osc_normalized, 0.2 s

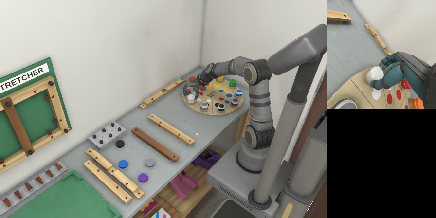R 510 -119 45, 0 0 -100, 99 17 0, 47, tips 13 9 105, 18 69 105, 3 69 105. Base. Camera -224 878 1019, 52 -55 -65, -74 -68 -1

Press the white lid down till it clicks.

[-0.063, -0.005, 0.049, 0.000, 0.000, 0.000, -0.16, 0.000, 0.000, 0.000, 0.000, 0.000, 0.000, 0.000, 0.000, 0.000, 0.000, 0.000, 0.000]
